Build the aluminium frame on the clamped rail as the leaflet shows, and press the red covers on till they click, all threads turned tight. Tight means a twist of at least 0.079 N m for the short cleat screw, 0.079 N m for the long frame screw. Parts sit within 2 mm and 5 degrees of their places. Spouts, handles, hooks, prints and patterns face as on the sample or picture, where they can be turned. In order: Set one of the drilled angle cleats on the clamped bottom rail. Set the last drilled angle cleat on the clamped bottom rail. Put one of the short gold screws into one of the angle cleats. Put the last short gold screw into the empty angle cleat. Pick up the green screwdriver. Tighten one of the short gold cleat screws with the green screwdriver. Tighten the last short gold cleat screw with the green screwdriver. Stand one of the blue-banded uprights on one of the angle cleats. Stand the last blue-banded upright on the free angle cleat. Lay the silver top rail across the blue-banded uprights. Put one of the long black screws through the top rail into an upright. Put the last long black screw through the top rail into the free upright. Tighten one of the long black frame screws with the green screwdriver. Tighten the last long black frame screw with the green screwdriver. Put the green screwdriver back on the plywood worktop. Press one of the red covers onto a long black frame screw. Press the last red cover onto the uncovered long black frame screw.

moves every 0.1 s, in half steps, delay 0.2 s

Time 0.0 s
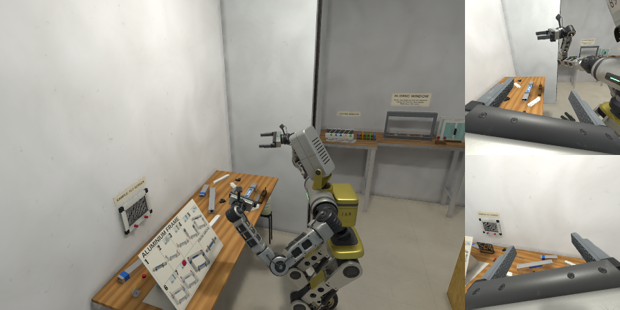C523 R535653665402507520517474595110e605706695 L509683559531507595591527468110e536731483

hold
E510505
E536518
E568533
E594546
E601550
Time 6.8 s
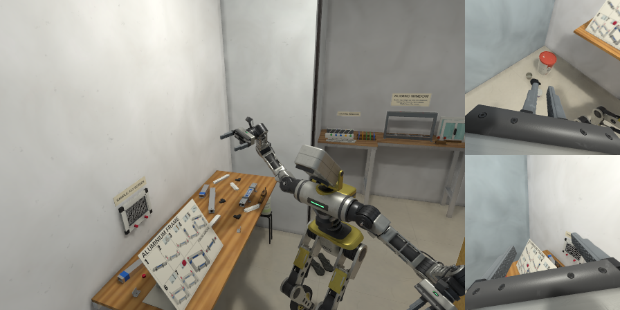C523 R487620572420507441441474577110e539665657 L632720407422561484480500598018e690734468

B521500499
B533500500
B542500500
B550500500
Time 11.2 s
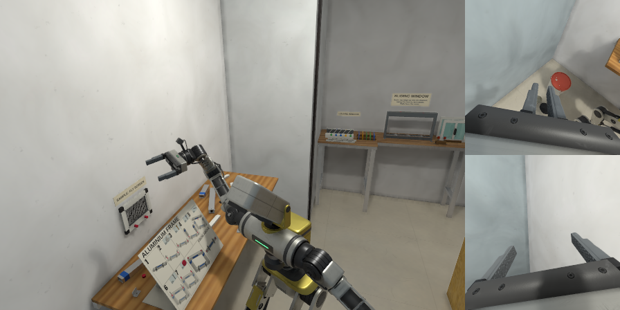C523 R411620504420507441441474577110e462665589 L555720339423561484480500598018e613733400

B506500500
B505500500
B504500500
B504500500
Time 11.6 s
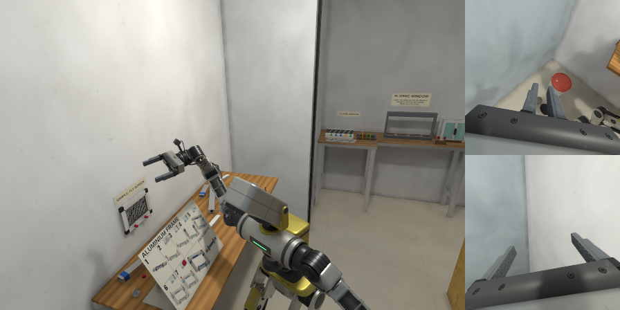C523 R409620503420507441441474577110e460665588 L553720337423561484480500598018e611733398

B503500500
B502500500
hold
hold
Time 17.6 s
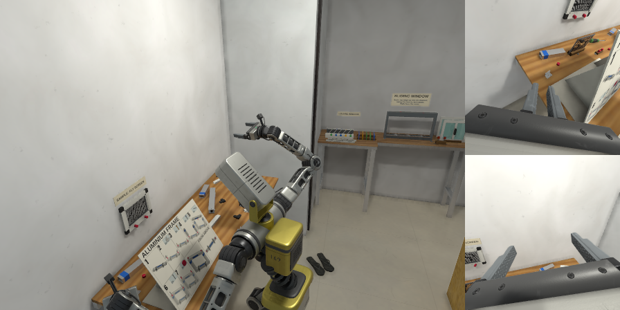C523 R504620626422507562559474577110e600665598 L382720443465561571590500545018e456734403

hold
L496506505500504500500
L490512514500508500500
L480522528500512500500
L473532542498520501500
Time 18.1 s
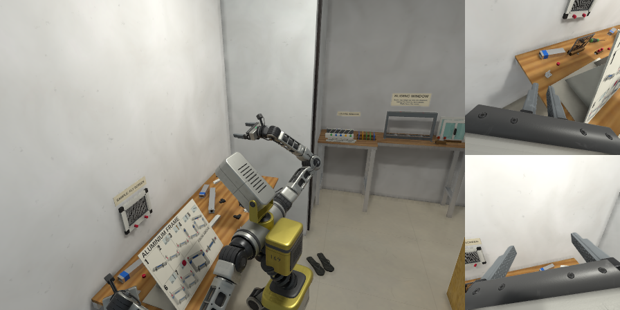C523 R505620626422507562559474577110e600665598 L381721445467561572591500542018e456733403

L467544555498528501500
L461552564497532499500
L464554565497532499500
L472552562498530501500e449478529
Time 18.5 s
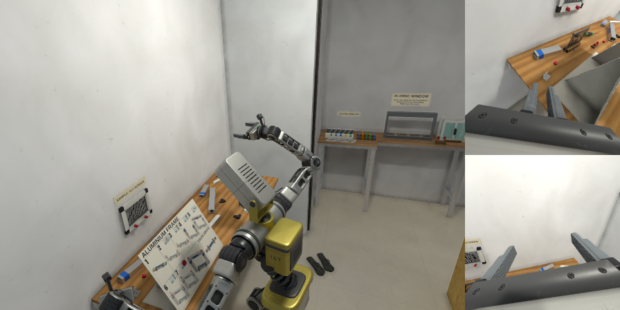C523 R505620626422507562559474576110e600665598 L374731456482562576597500523018e449727404

L480550561500530500500e452500544
L487548564500528500500
L496546563498528501500
L506544563498528501500
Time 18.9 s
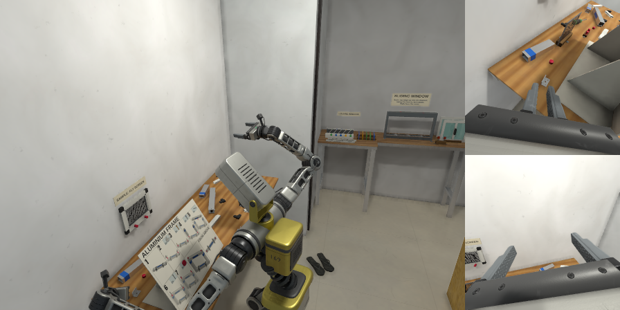C523 R505620626422507562559474576110e600665598 L370740468498563578600500503018e438725413

L510540558498526501500
L510538551498522501500
L507528539500516500500
L504518524500510500500
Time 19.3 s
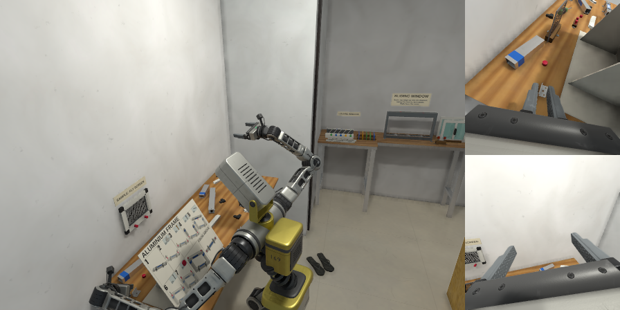C523 R505620626422507562559474576110e600665598 L371751482514564575598500481018e432729424

L502508511
hold
L500500500500500500500
L500498500
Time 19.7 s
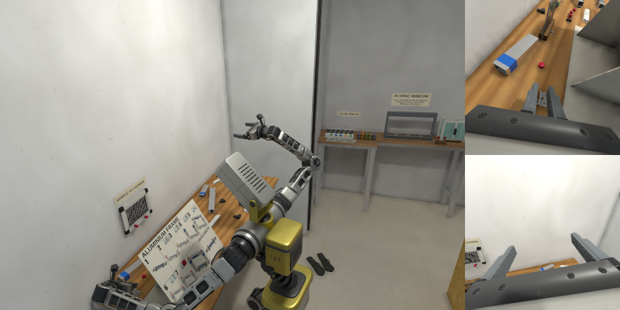C523 R505620626422507562559474576110e600665598 L372753486518564575597500477018e431730426

L500500500
L500510500
L500522500499500498500
L500530500
L500534500
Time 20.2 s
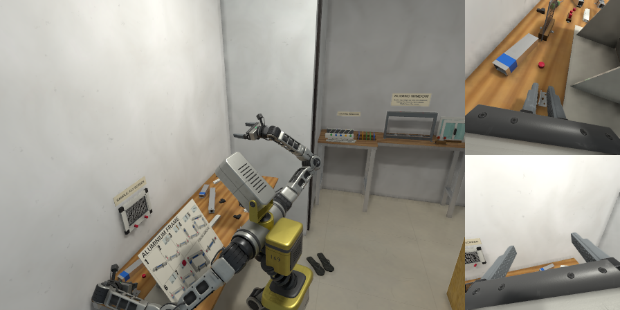C523 R505620626422507562559474577110e600665598 L372755486518564575597500477018e431731427

L501532502
L500526500
L499516498
L500506500
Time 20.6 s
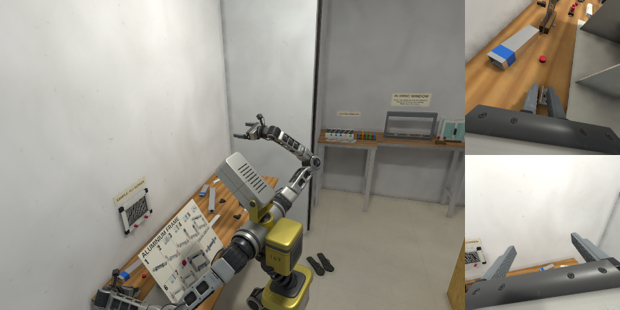C523 R505620626422507562559474577110e600665598 L372761486518564574597500476018e432733428

hold
hold
L500500500500500500482
hold
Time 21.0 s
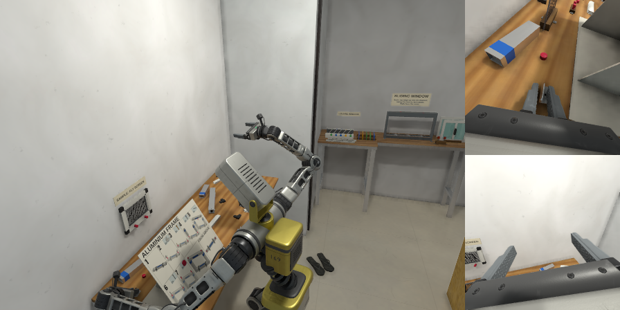C523 R505620626422507562559474577110e600665598 L372763486518564574597500477018e432733428

hold
hold
L500498500
L500494500
L500488500
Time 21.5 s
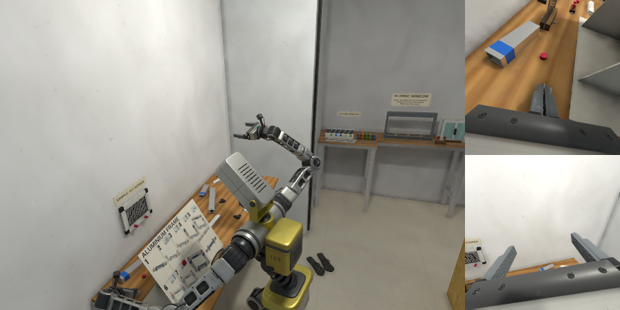C523 R505620626422507562559474577110e600665598 L372763486518564574597500477002e432733428

L500480500
L499474498
L499476498
L500482500
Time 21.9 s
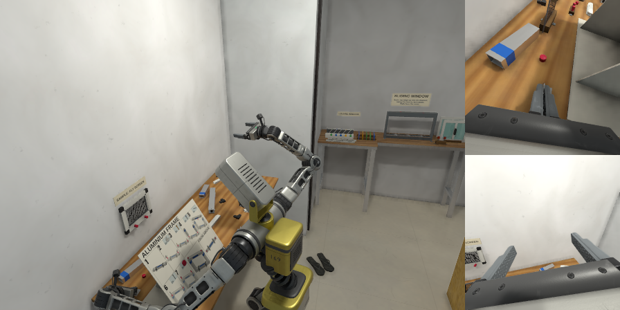C523 R505620626422507562559474577110e600665598 L372759486518564574597500477002e431732427

hold
hold
hold
L497490502
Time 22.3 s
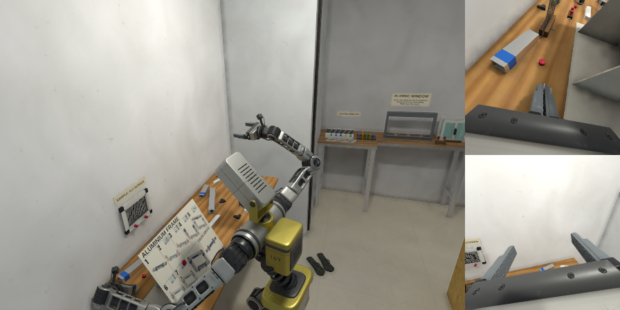C523 R505620626422507562559474576110e600665598 L372756486518564574597500477002e431731427

L492476503500498500500
L483452504500494500500
L478432503500492500500
L474414505501490502500
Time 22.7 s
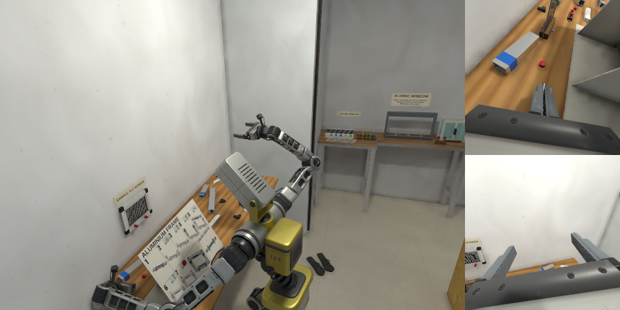C523 R505620626422507562559474576110e600665598 L371753486517564575597499478002e430729428

L474404508501488502500
L477398513501488502500e479466519
L483396518499488503500e477464523
L492396524501488504500
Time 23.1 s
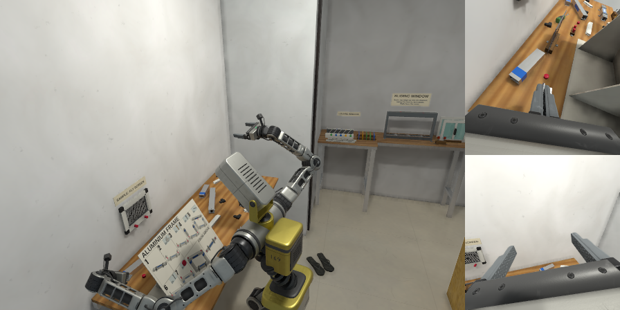C523 R505620626422507562559474576110e600665598 L365731488510564576599501487002e425721430

L501396526501488504500
L508400531501490504500
L517402537500490507500
L526406543500490507500
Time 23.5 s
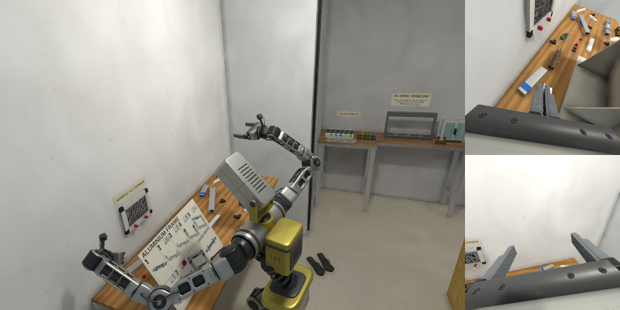C523 R505620626422507562559474576110e600665598 L364711492502564577600503495002e421713434

L530408545499492506500
L535414549499492506500
L541420554499492503500
L548426557499490503500
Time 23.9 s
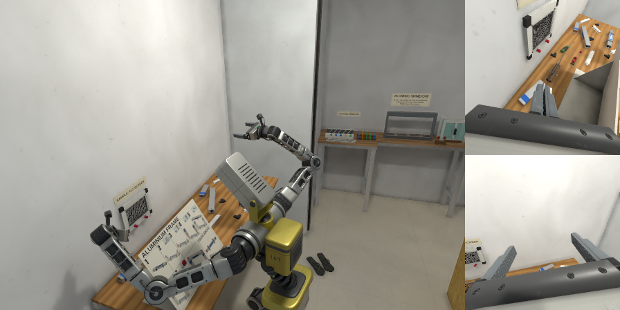C523 R504620626422507562559474576110e600665598 L371688503493565576600509502002e418705439

L553432561498490501500e490460528
L555438564500492500500
L555440564502492499500
L551448559500494500500
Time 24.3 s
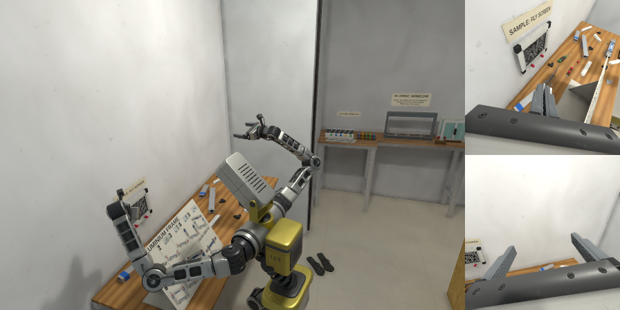C523 R505620626422507562559474576110e600665598 L380675515487566574599510509002e416697446

L543456551499494498500e501458526
L530470535e502464513
L518482519500498500500
L508492509
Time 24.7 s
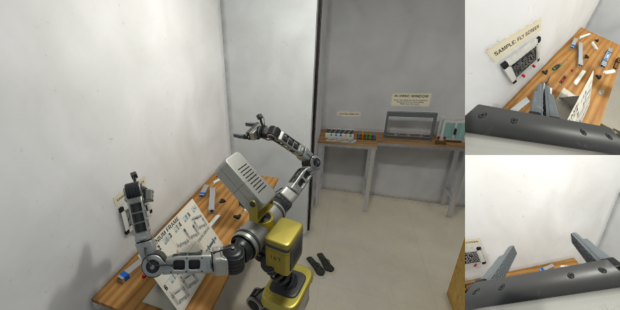C523 R505620626422507562559474576110e600665598 L391664527484566573599509514002e416689453

hold
hold
hold
B500500502
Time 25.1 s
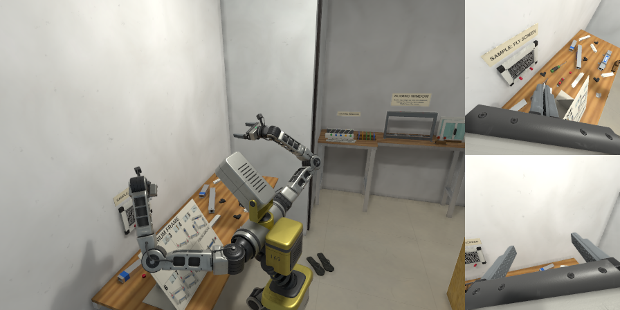C523 R505620626422507562559474576110e600665598 L392662529483566573599509514002e416688454

B500500509
B500500518
B500500527
R497500499 L499500498 B500500536
B500500545
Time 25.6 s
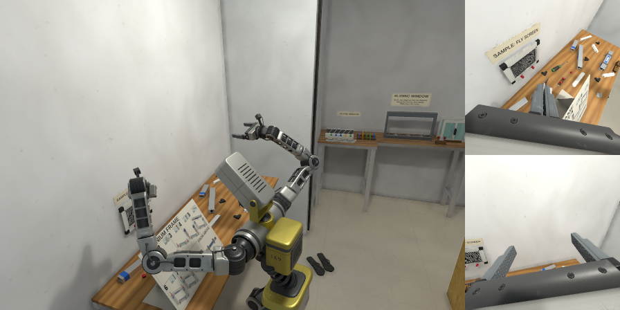C523 R498620624419507558555474579110e595665601 L391662522480566572598509519002e418688448

B500500552
L501500497 B500500559
B500500565
R499500498 B500500571
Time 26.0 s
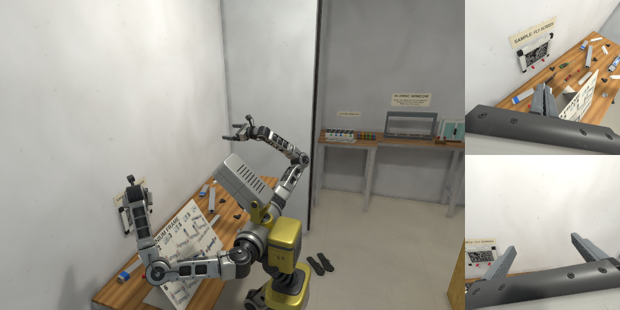C523 R479620618411507545542474587110e579665610 L389662500469566568594509534002e428688431

L499500498500498500500 B500500575
B500500578
B500500580
B500500581
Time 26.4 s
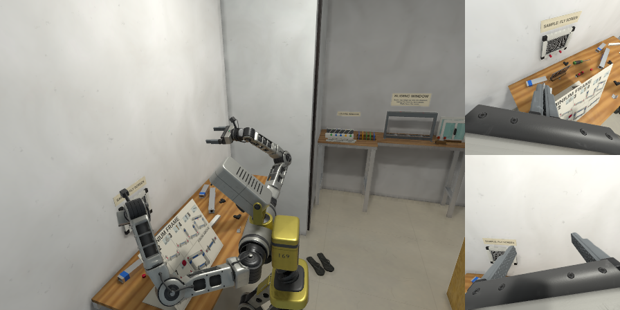C523 R457620605404507527525474593110e553665618 L392662472456566561585509552002e446688410

B500500580
B500500579
R500500500 B500500577
B500500574
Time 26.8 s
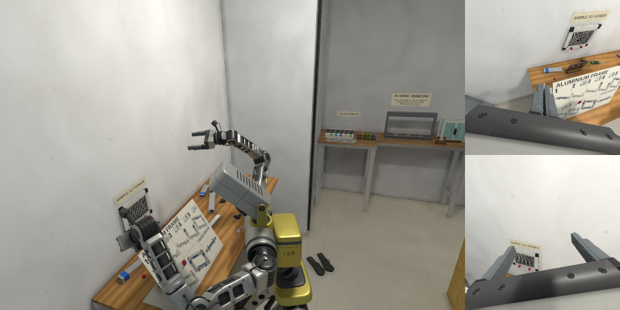C523 R433620584400507503501474597110e523665619 L403662439442566548570509571002e470688392

B500500569
B500500563
L499500502 B500500556
B500500550
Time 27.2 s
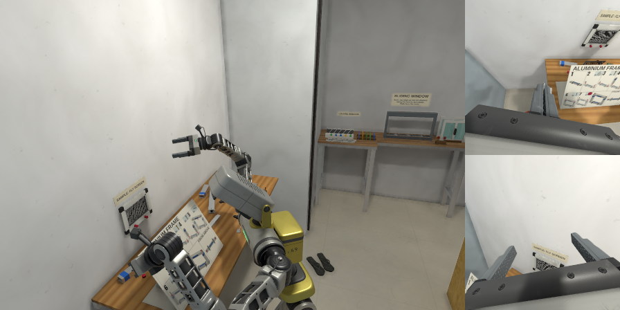C523 R416620558402507479478474594110e498665615 L421662410432566533550509586002e494688381

R501500503 B500500542
B500500533
L499500502 B500500524
B500500515
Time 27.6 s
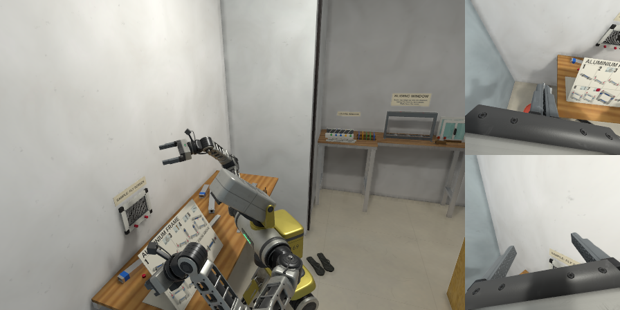C523 R409620544406507467467474591110e483665610 L433662397429566524540509591002e510688377

R501500503 L496500503500502500500 B499500507
B496500505
B489500509
B481500516
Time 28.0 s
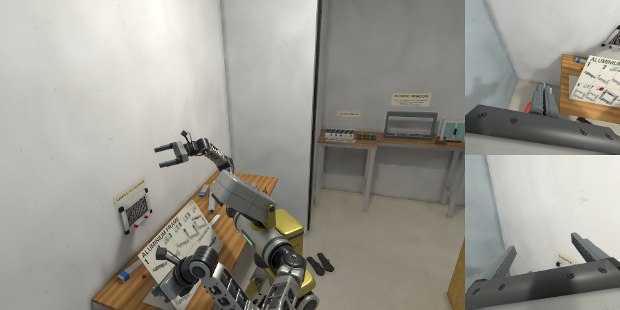C523 R408620539407507464463474589110e480665609 L437662394428566522537509593002e514688377

L504498500 B472499524
R503498499 B465499531
L504500500 B458499536
B452498541
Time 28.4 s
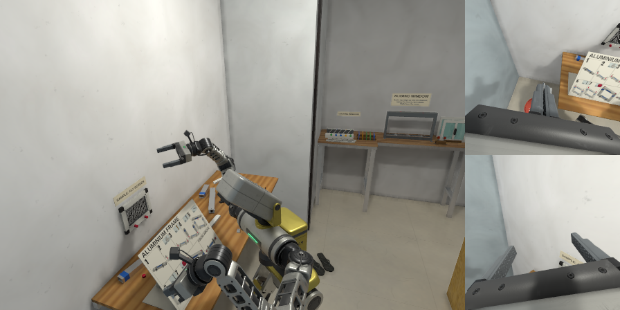C523 R414620537409507458458474587110e482665610 L451662393427566518531509594002e532688382

R502500501 L503498499 B446498547
B441497552
R501500498 L503500500500498500500 B437497555
B434496557
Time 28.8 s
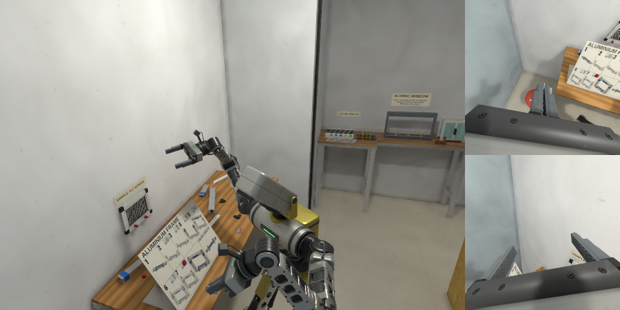C523 R429620532416507447447474581110e487665614 L485662394425566508519509598002e569688395

B432496559
B430496561
B430496562
B430496561
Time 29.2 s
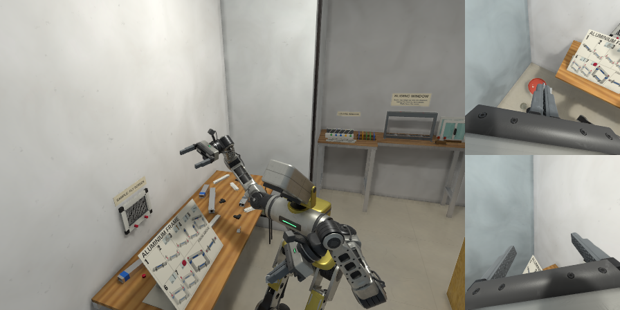C523 R453620528428507431432474568110e493665620 L535663405425566492498509600002e612688419

B431496560
B434497558
B437497555
B441497551
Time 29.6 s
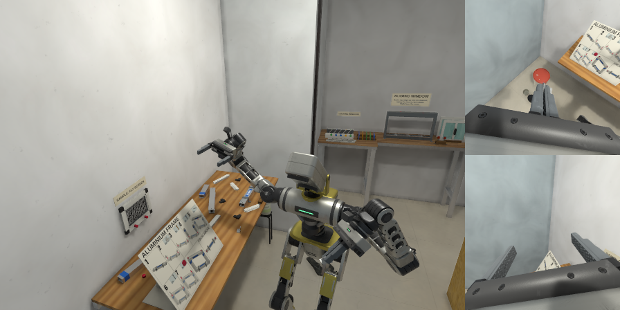C523 R472620529440507420422474557110e497665627 L573662421427566480482509598002e651688451

L497500499 B445497547
R498500501 B451498543
L497500499 B458499537
B465499531
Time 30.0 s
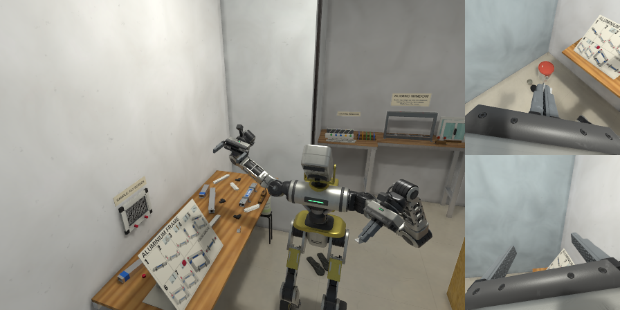C523 R491620534454507411413474543110e500665633 L609662444432566469466509594002e678688481

R497502499 B471499525
B479500519
R498500501 L497500499 B487500511
L497502497
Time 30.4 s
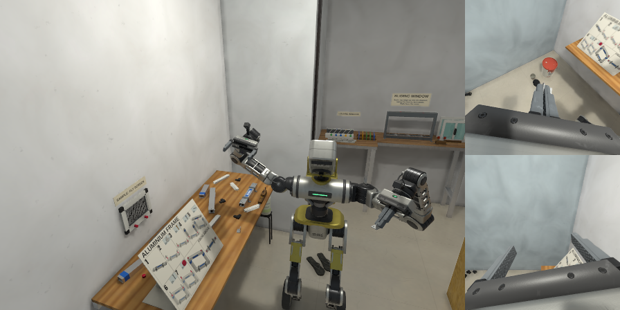C523 R500620537462507408410474536110e500665636 L625662456434566463458509590002e690688499

B500500497
L498502499500502500500 B501500491
B500500485
B500500478
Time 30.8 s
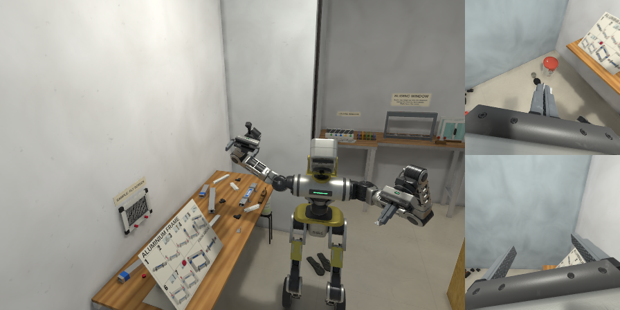C523 R500620538461507408410474536110e501665638 L624663457434566464459509591002e690688500

R499500503 B500500472
B501500465
L498500501 B501500460
B501500454
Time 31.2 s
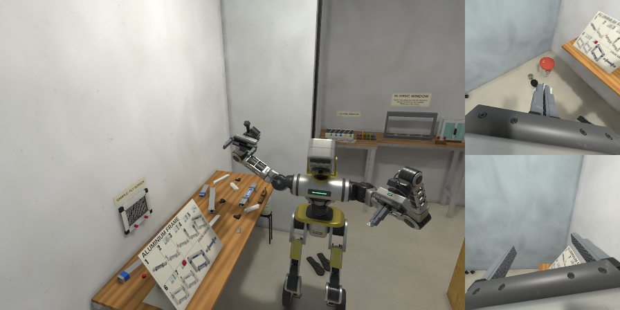C523 R496620546455507411413474542110e504665647 L615663456432566469466509594002e681688494

B501500449
B501500444
R498500501 B501500439
B502500435
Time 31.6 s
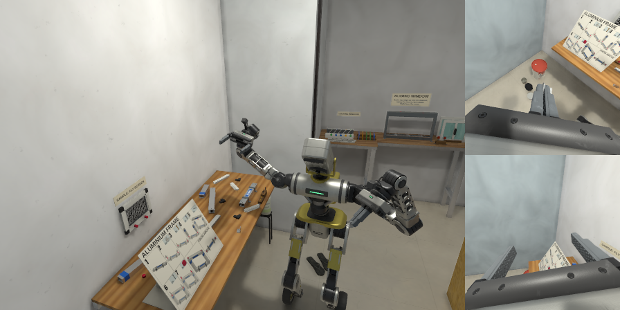C523 R490620564443507418420474554110e513665663 L594662458428566479480509598002e664688484

L498498501 B502500431
R500502500 B502500427
B502500424
L500500500 B502500421
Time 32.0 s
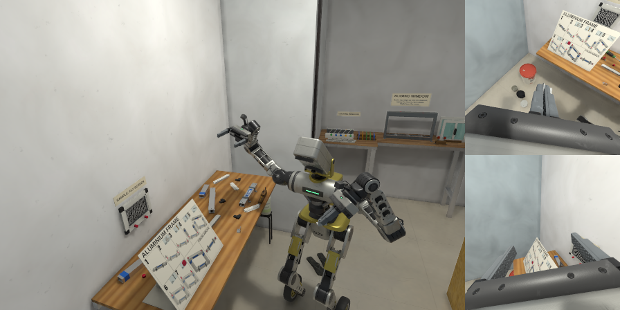C523 R485620593425507434435474571110e528666682 L561662466425566496503509600002e639688476

R500500500 B502500419
B502499418
B502499417
L499500502 B502500416
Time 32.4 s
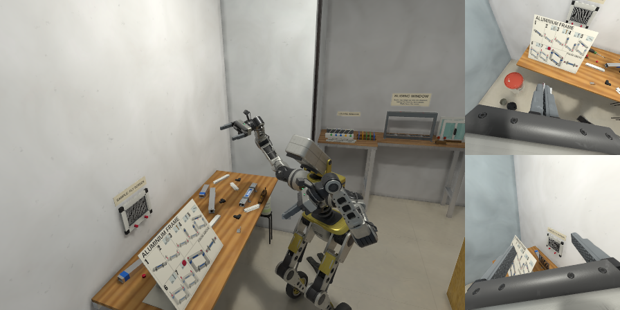C523 R487620624412507454454474585110e551666700 L530662482426566514527509596002e608688473

B502500415
B502500416
B502500417
B502500418
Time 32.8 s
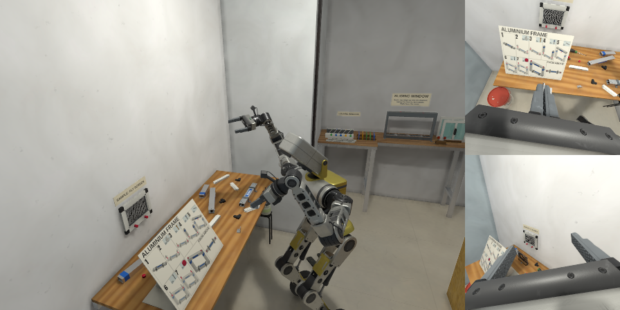C523 R496620651403507475474474593110e578666712 L506662503431566531548509587002e576688478

B502500419
B502500422
B502500425
B502500428
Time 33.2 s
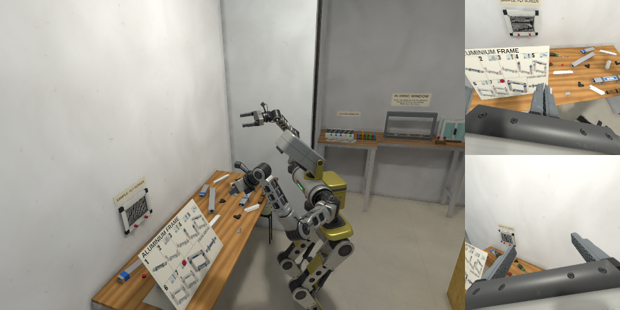C523 R512620678400507500498474597110e607666717 L485662532441566547568509573002e548688490

B502500431
B501500436
L500500498 B501500440
B501500445
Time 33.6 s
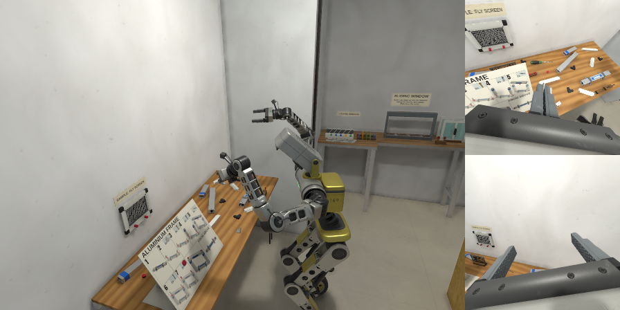C523 R531620698402507521519474595110e632666715 L474662561453566558582509557002e526688506

B502500450
B502500456
R498500499 L501500498 B501500461
B500499467
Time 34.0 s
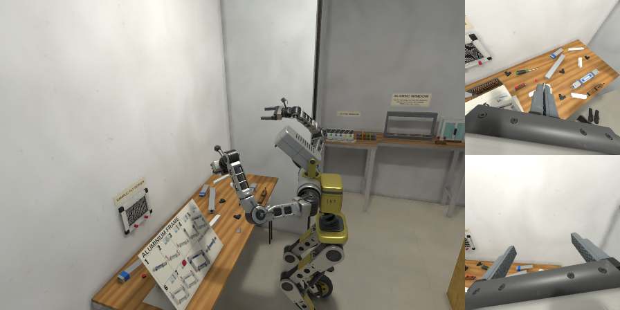C523 R550620710408507538535474590110e649666710 L469662586464566566591509541002e513688520

B500499473
B501500479
B501501486
R497500499 L498500496 B500500492
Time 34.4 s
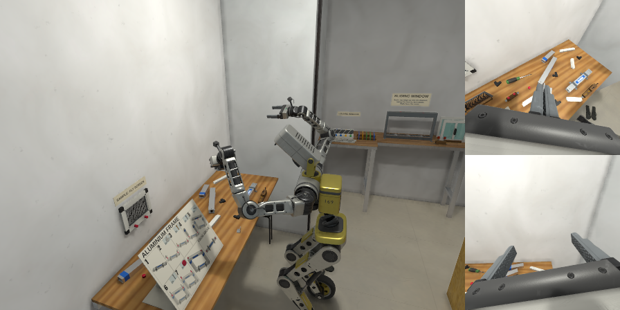C523 R560620715411507546543474587110e659665707 L469662598469566569594509533002e506688529

hold
hold
hold
hold
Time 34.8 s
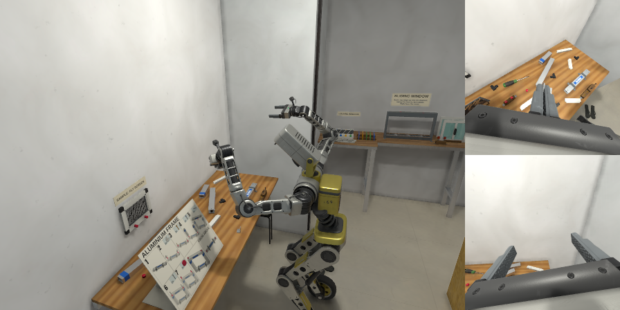C523 R562620716412507547544474586110e660665706 L469662600470566569594509532002e506688530

hold
L502496504500498500500
L502496506497496499500
L509514516494488496500
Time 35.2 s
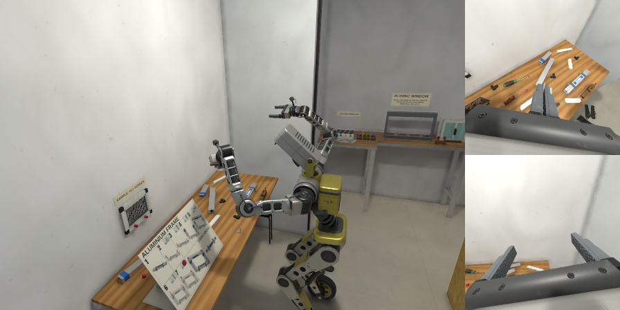C523 R561620716412507547544474586110e660665706 L469662600470566569594509532002e506688531

L515538524492480492500
L521562534489474489500
L526578541486468488500
L529586547486464488500e497506512
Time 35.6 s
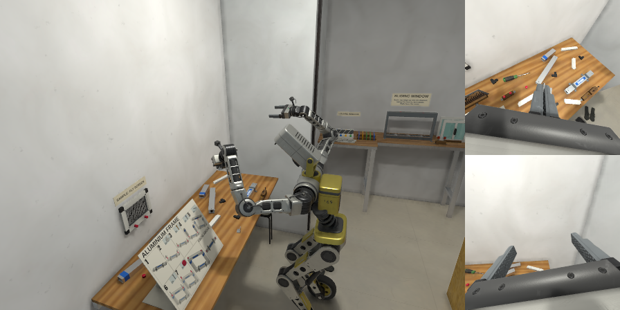C523 R561620716412507547544474586110e660665706 L472670605465571560589507544002e505689532

L529590548487464490500e496502517
L531588548491464493500e493512529
L533588551493466494500e493510534
L531588552495468498500e494504537
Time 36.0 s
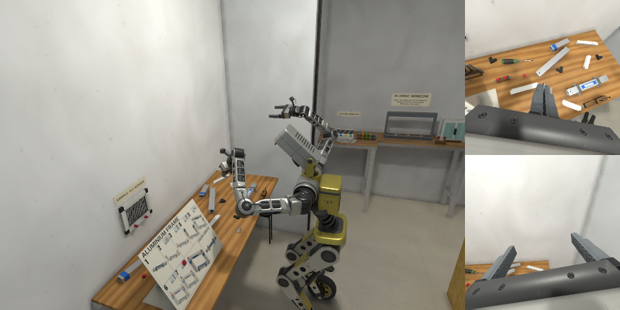C523 R561620716412507547544474586110e660665706 L479691617455579540572506569002e504691536

L530588550497470503500e494512542
L530588550501474506500
L531586552501476508500
L532586554503478507500
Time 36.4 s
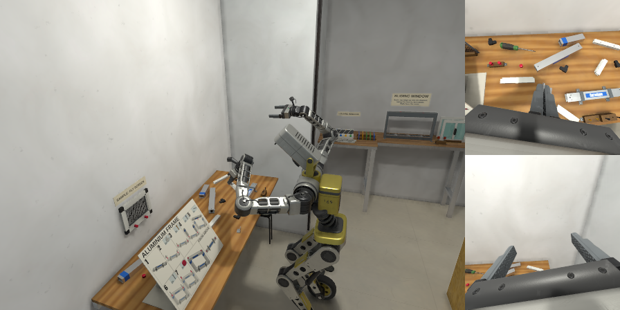C523 R561620716412507547544474586110e660665706 L485708626446579529558509581002e502695546

L532586554508480508500
L532586554510484509500e505524552
L532584554513488510500e508522549
L531582557515490511500e510520554
